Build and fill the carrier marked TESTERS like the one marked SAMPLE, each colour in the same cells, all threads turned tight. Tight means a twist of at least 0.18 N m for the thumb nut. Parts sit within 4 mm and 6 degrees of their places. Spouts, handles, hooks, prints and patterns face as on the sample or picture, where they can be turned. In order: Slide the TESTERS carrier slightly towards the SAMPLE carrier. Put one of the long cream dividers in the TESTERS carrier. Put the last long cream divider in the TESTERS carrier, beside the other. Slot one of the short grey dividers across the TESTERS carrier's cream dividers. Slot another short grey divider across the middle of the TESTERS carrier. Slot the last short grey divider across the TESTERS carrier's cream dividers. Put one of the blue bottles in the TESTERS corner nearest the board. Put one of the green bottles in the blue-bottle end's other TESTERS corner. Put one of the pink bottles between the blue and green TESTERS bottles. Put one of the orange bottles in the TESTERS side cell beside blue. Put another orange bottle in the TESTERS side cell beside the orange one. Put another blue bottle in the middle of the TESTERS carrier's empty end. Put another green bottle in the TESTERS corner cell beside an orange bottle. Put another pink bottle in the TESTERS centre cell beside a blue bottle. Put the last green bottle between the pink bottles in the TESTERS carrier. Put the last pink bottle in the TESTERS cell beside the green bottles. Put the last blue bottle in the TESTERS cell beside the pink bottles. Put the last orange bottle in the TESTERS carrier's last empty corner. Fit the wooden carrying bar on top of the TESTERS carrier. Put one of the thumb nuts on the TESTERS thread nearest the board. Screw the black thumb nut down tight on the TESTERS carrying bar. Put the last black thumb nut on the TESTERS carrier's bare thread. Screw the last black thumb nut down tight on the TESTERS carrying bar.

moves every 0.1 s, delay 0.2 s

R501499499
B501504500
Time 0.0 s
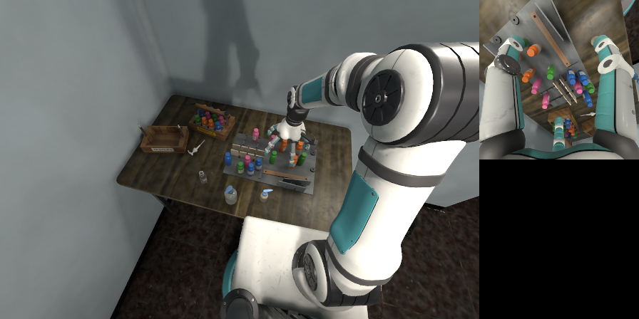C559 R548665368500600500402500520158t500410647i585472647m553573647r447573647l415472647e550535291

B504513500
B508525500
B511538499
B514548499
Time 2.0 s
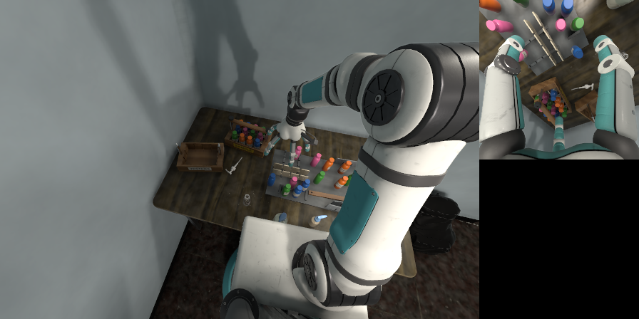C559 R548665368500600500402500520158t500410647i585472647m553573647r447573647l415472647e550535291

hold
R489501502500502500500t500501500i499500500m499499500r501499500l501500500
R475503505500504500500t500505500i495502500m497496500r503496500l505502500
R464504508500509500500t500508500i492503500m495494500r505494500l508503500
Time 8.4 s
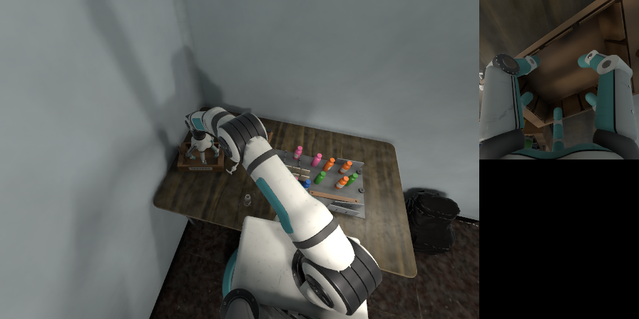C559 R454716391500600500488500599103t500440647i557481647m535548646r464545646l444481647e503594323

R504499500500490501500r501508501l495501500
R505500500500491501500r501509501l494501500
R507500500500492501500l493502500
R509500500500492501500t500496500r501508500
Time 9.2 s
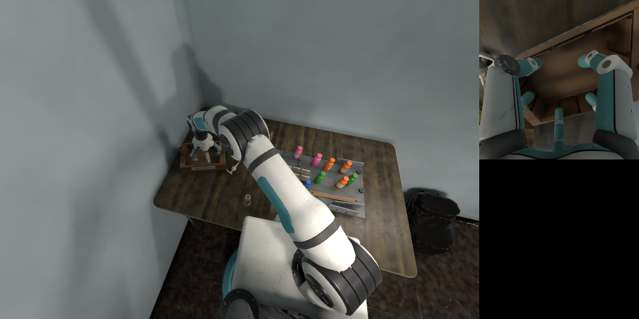C559 R457716391501600501467499594102t500444646i557481647m535548646r465549647l446482647e504591323

R509500498t500491500r499506499
Rt500490500r498506499l488500499
Rt500489500l487499498
R503500498499499501500t500488500r497506499l486499498
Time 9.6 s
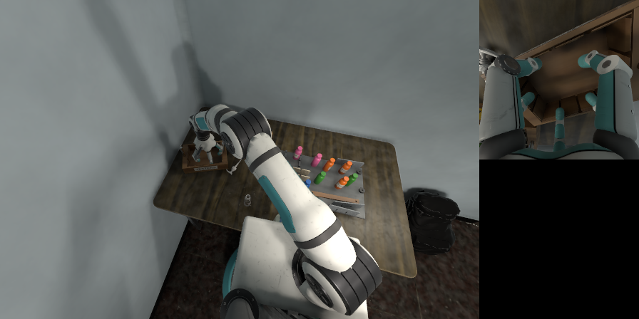C559 R459716390501600501465499594101t500444646i557481647m535548646r467549647l446483647e505590323

R503500498
Rt500487500l486499498
Rt500487500r497507500
Rt500495500i499501500m499499500r500502500l495500500
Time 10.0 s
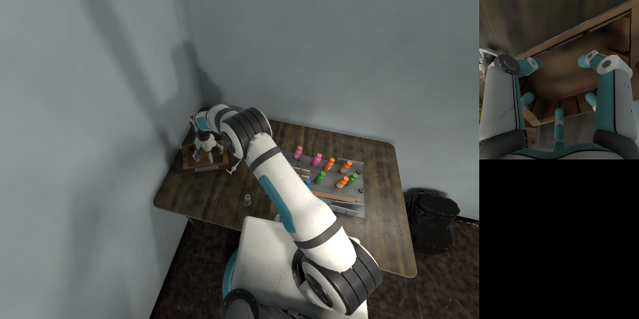C559 R459716390500600501464499593102t500443646i557481647m535548646r465548646l444482646e505590323

R499500498t500502500i495502500m497496500r503497500l503501500
R495499498t500504500i492503500r503496500l505501500
R494490498i495501500m497496500r504496500
R497478499t500505500i495501500m497496500r503496500l505501500
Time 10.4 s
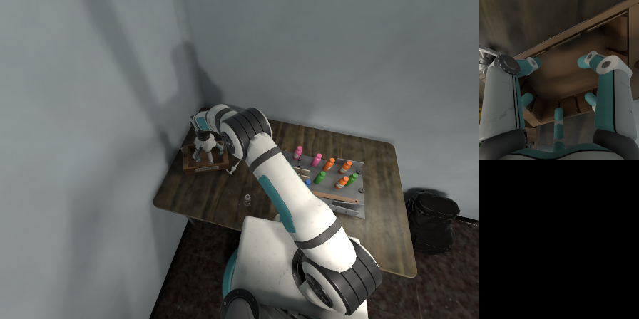C559 R458716390500600500464500593097t500444647i554483647m533546646r466546646l445482646e504591323

R500464499t500504500i496501500m497496500r503496500l505502500
R501453499
R501448499t500504499i494502499m496495499r504495499l506502499
R501448499t500514497i481506495m488484496r512484496l519506496
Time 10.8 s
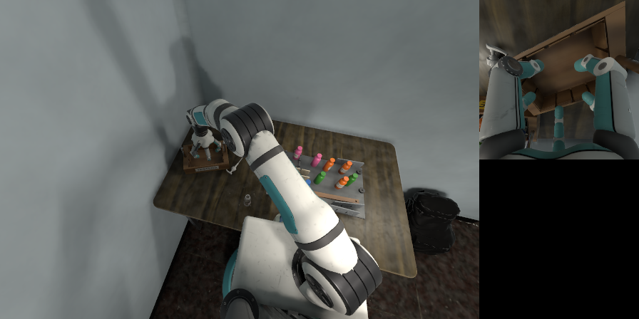C559 R458705390500600500464500593088t500449647i549484647m531542646r469542646l450484646e505585321

R501451499t500501500i499500500m499499500r500500501l500500501
R501456499t500497501i505499501m503504501l497499501
R501472499m506508502
hold
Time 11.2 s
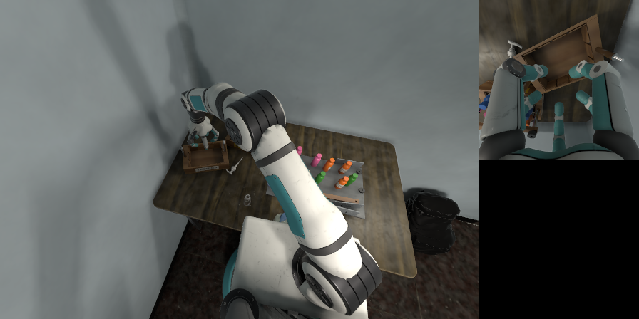C559 R458684390500600500464500593071t500456645i540487645m525534645r475535645l459487645e508573317

hold
Rt500499500
Rl499500501
Rt500494502i508497502m503504502r497504501l492497502
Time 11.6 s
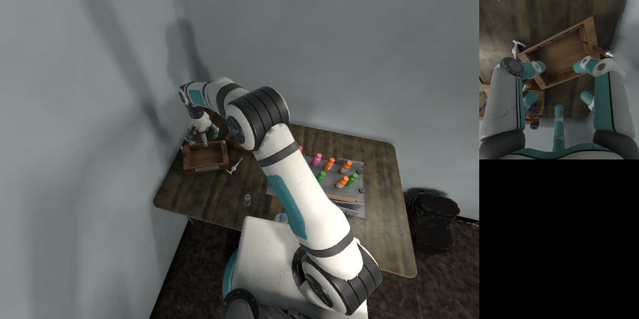C559 R458680390500600500464500593084t500450647i547485646m529540646r471540647l453485646e509569315

Rt500486503i526491502m510514503r490514503l474491502
Rt500470502i551483492m515521502r482525501l449483492
Rt500467499i551483485m520527499r481526499l449483485
Rt500477497m515520497l464489485
Rt500488497i520494487m509512497r492511497l481494488
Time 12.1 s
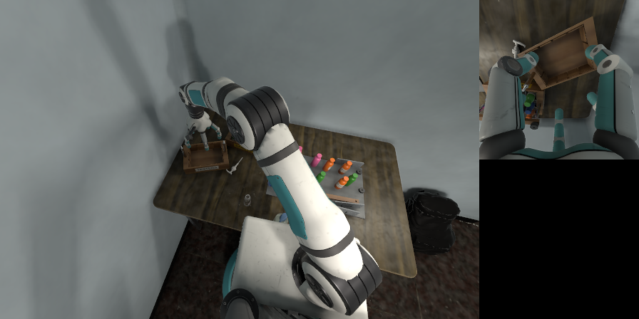C559 R458680390500600500464500593137t500422650i591470643m544560650r455562649l409470643e509570315

Rt500494498i511497492l489497492
hold
Rt500499500
R502499498t500505500m499499500r501499500
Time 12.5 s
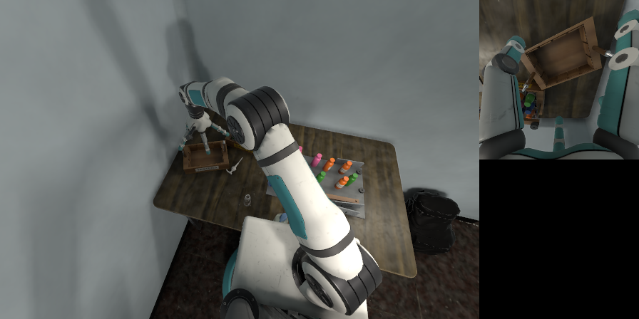C559 R458680390500600500464500593158t500409646i612464630m553572647r447573647l388464630e509570315

R513500495t500509500m497497500r503496500
R527501492t500511500m495494500r505493500
R542501489t500510500m494492500r506492500
R551502486t500508500m494491500r506492500
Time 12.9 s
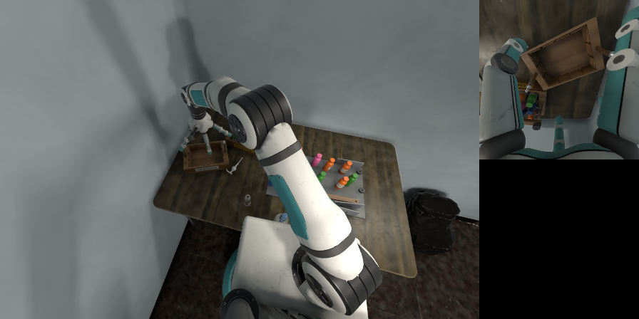C559 R463680389500600500464500593152t500418647i613464629m550569647r450569647l387464629e512566314

R555503484t500506500m494491500r506491500
R555504484500501500500t500505500m494492500r506491500
R555504484500505499500t500505500m494492500r506491500
R555504485500510499500t500506500m494492500r507491500
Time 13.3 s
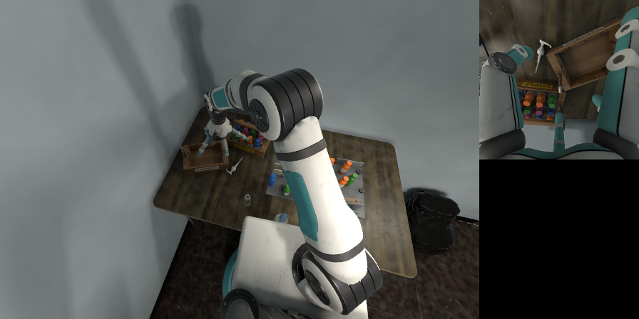C559 R485682383499600500465500594129t500427647i613464629m542558647r458558647l387464629e522556311

R555503485500512500500t500507500m494491500r507491500
R555503484500514500500t500507500m494491500r507491500
R555504484500514499500t500508500m494491500r507491500
R555504485500514499500t500508500m493491500r507491500
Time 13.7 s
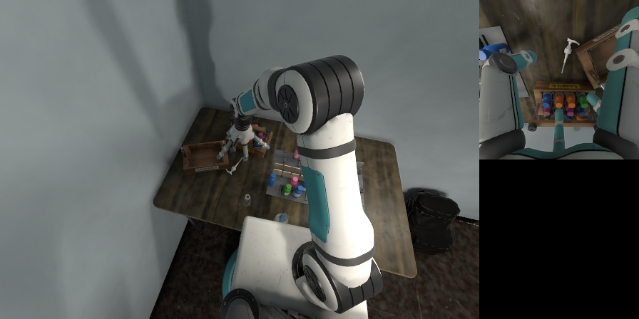C559 R508684377499600501481499598106t500435647i613464629m535548647r466548647l387464629e533549308

R554504485499514500500t500508500m493491500r507490500
R554504484499514500500t500508500m493490500r507490500
R555504484500514499500t500509500m493490500r507490500
R555506485500514499500t500510500m493490500r507490500
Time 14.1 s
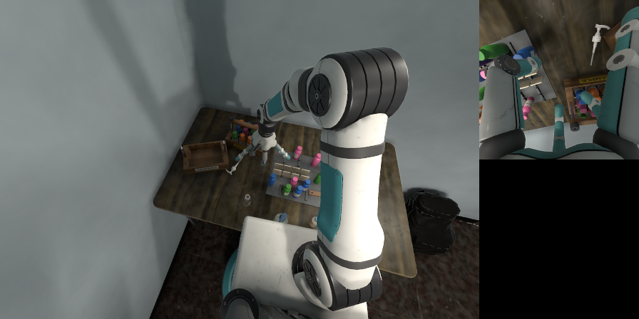C559 R531686370499600500502500600082t500445647i613464629m527538647r474537647l387464629e543545306

R552513486500514499500t500511500m493490500r507490500
R547520487500513500500t500511500m493490500r507490500
R533525490500509500500t500511500m493490500r507490500
R519527494500505499500t500511500m493490499r507490499
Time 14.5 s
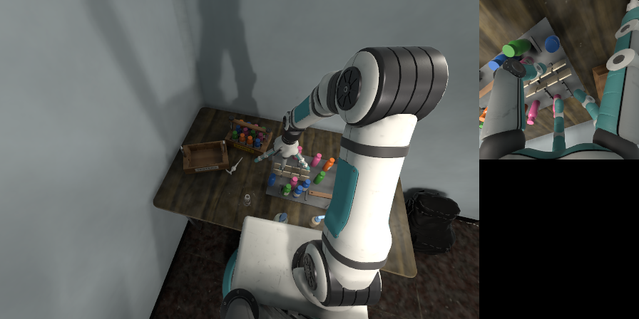C559 R553692365499600500522500597055t500458647i613464629m519526647r482525647l387464629e553545307

R507518497t500511500m493490499r507490499
R502506499t500511500m496495499r504495499
Rt500511500m496496500r503496500
Rt500511500m497497500
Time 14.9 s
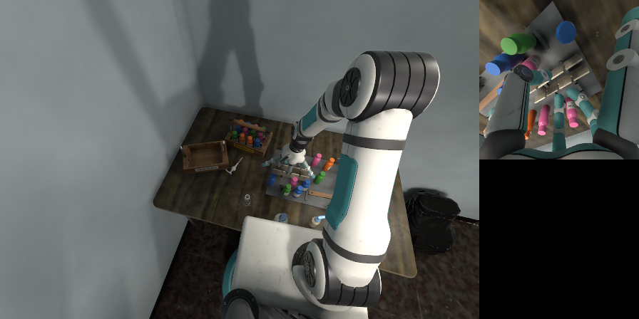C559 R558700363500600500527500596031t500470647i613464629m512516647r489516647l387464629e555549311

Rt500505500m499499500r501499500
Rt500507497i499500501m495493497r505494497l501500501
Rt500502500i500500499m499499500r500499500l500500499
Rt500501500m500499500r500499500
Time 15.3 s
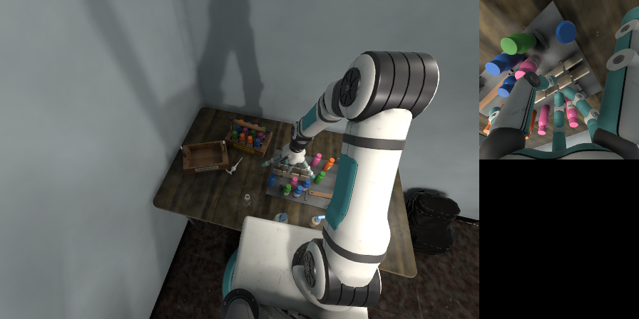C559 R558700363500600500526500596018t500481646i613464629m509513646r491513646l387464630e555549312

Rt500507497i499500501m497495497r503495497l501500501
Rt500501500i502499498m501501500r499501500l498499498
Rt500501500m500500499r501500500
Rt500503498i501500499m498498498r502498498l499500499
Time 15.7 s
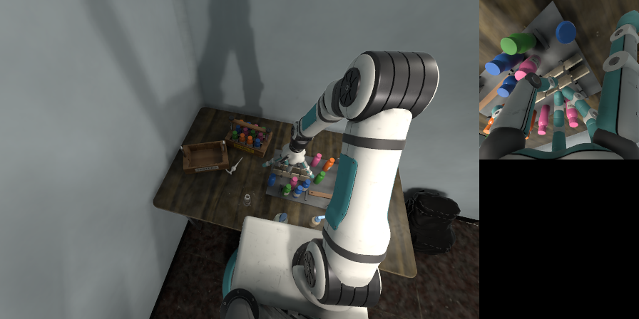C559 R558700363500600500526500596010t500486645i610465632m507510645r493509645l390464632e555549312

Rt500499501i503499497m501502501r499502501l497499497
Ri504499496l496499496
Ri502499498l498499498
Rt500499501i490503508l510503508
Ri488504510l512504510
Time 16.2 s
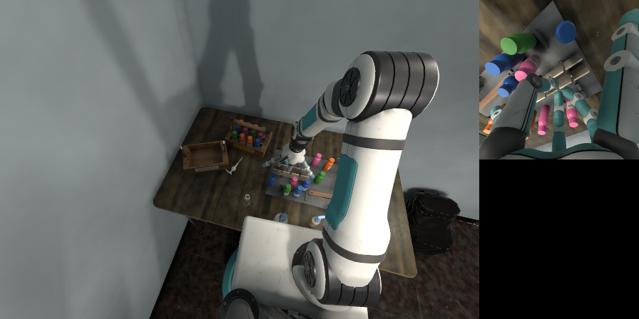C559 R558700363500600500526500596014t500485646i611464631m509512646r491511646l389464631e555549312

hold
hold
Ri497501502l503501502
Rl503501502
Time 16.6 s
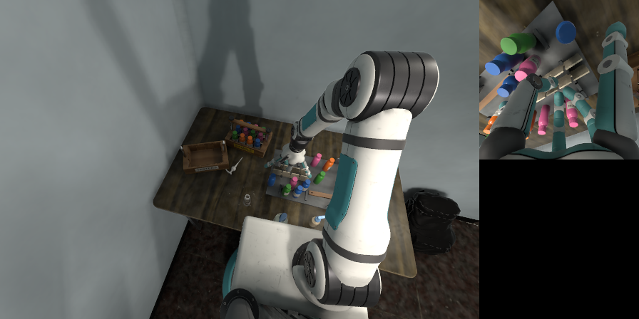C559 R558700363500600500526500596015t500484647i598468641m509512646r491512646l402468641e555549312

Ri497501501
Ri497501501l502501501
Ri496501502
Ri493502503l502500501
Ri492502504l504501502
Ri497501501l499500499
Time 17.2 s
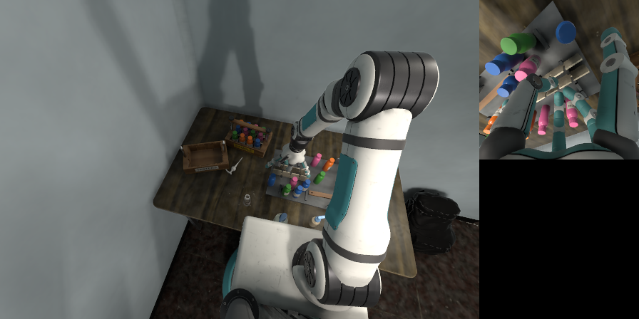C559 R558700363500600500526500596015t500484647i593470644m509512646r491512646l404469643e555549312

Ri496502502l503501501
Ri497501501l504501502
Rl506502503
Rl506502502
hold
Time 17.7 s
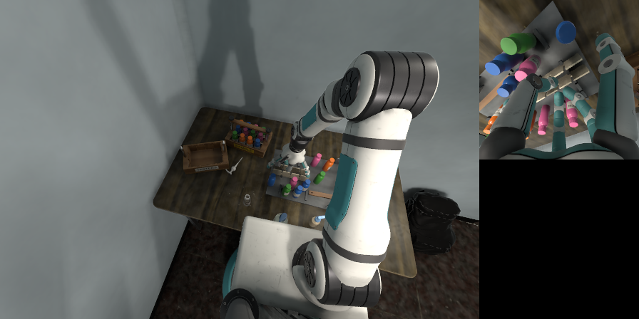C559 R558700363500600500526500596015t500484647i587472646m509512646r491512646l408470644e555549312

Rl503501501
hold
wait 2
R500510499
R500520499
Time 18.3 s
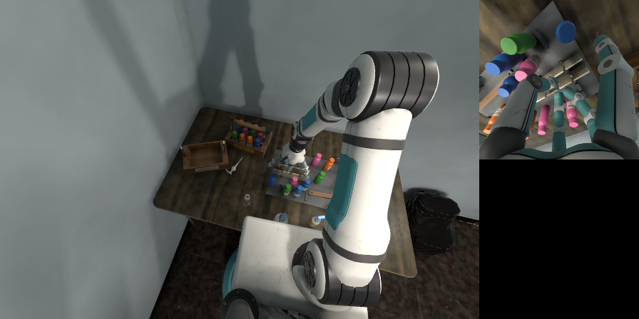C559 R558700363500600500526500596015t500484647i586472647m509512646r491512646l414472647e555549312

R500526499
R500525499
R500523499
R501519499
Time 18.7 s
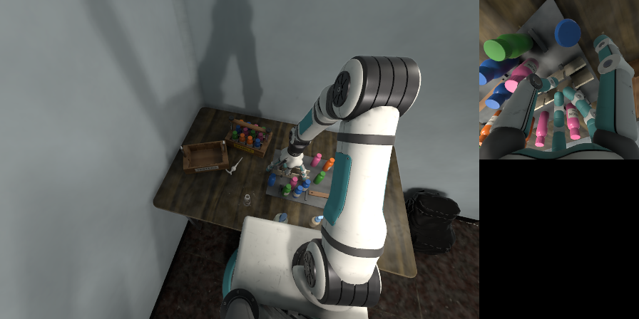C559 R558710363500600500527500596015t500484647i586472647m509512646r491512646l414472647e555556318

R501511499
hold
hold
hold
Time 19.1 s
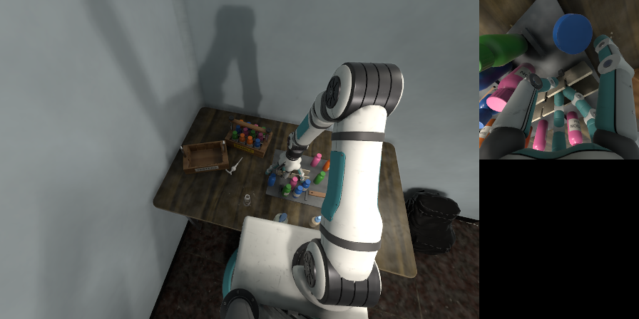C559 R558716363500600500526500596015t500484647i586472647m509512646r491512646l414472647e555560322

Rt500510499m496495500r504495500
hold
Rt500508499
Rm498497500
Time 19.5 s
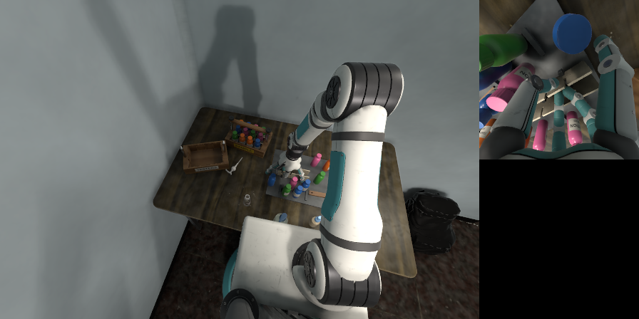C559 R558715363500600500526500596006t500491646i586472647m507510647r493509647l414472647e555560322

Rt500505498r503496499
Rt500506497r504495499
Rt500508495m496496498
Rm494493496r506494497
Rt500508494m493492495r507492495
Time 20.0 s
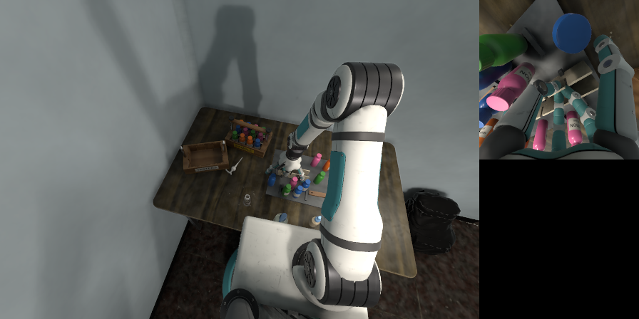C559 R558715363500600500526500596004t500492647i586472647m507509648r494509648l414472647e555559322

Rm492491494r507492494
hold
hold
R501490499
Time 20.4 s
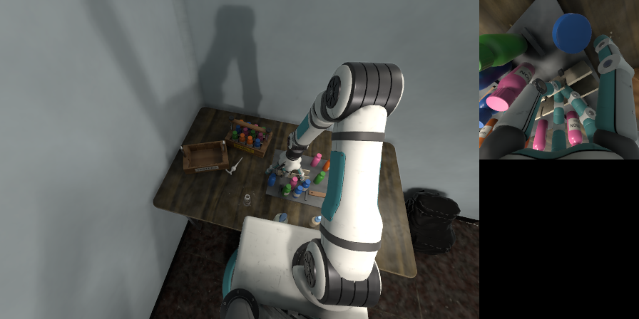C559 R558715363500600500526500596002t500492646i586472647m506507648r494507648l414472647e555560322

R501479499
R500468498
R500461498
R501460499
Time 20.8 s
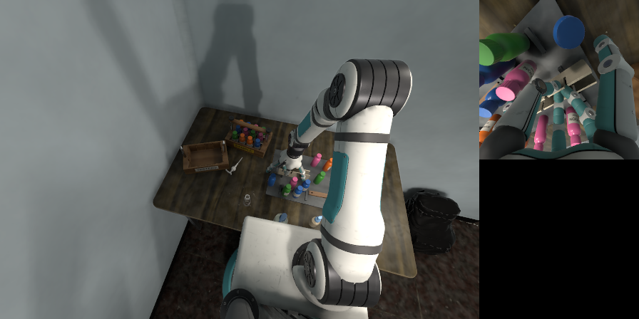C559 R558708363500600500526500596002t500492646i586472647m506507648r494507648l414472647e555554317

R501466499
R501480499
hold
R501499499
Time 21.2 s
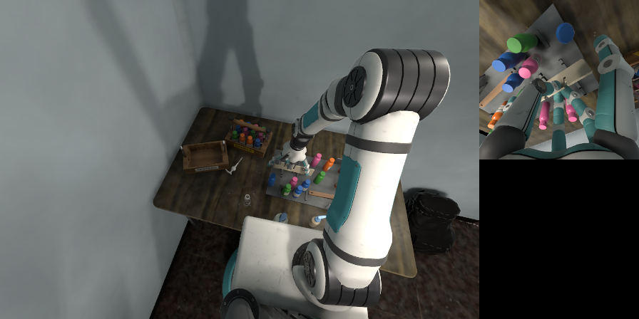C559 R558694363500600500526500596002t500492646i586472647m506507648r494507648l414472647e555546308

hold
Rt500501500i527491483m497497498r503496498l473491482
Rt500506497i524492486m494493495r506492495l476492485
Rt500511493i513496492m491489492r509489492l486496492
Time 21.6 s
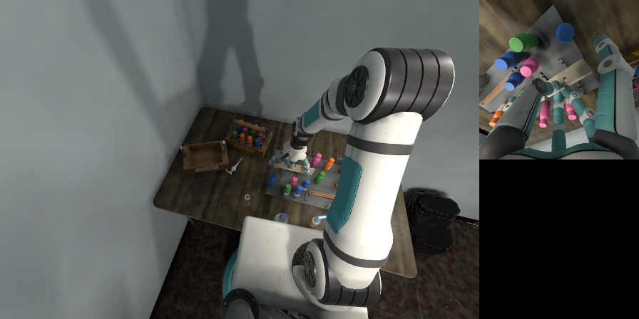C559 R558694363500600500526500596003t500491646i591470645m506507648r494507648l410471645e555546308

Rt500514491i499501501m490488491r510487490l505502503
Rt500514491i494502505l506502505
Ri494502504l506502504
Rr510488491l507502504
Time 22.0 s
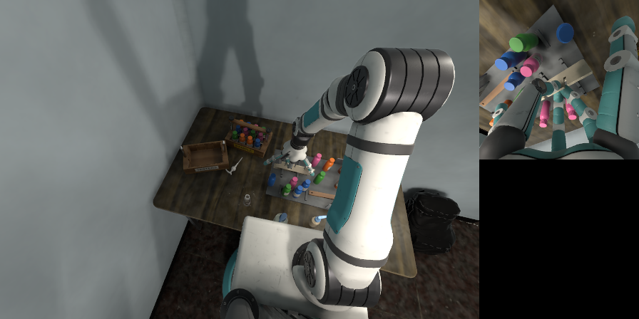C559 R558694363500600500526500596001t500492646i604466637m506506647r494506648l399467638e555546308

hold
Ri495502503l507502504
Ri503499498l495498497
Rm493492494r506492494l493498496
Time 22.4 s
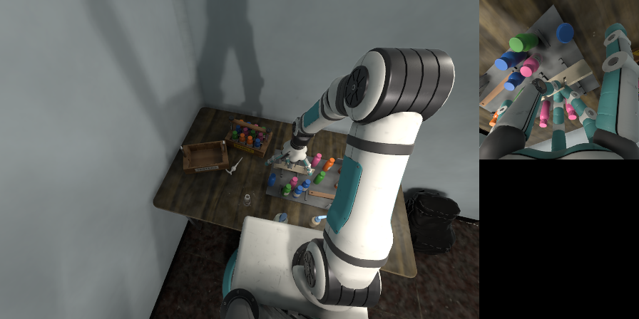C559 R558694363500600500526500596001t500492646i599468640m506506647r494506648l405469642e555546308

Ri503499497l494498496
Ri503499498l496499497
Ri503499497r507492494l496499497
Ri505498496l495498496
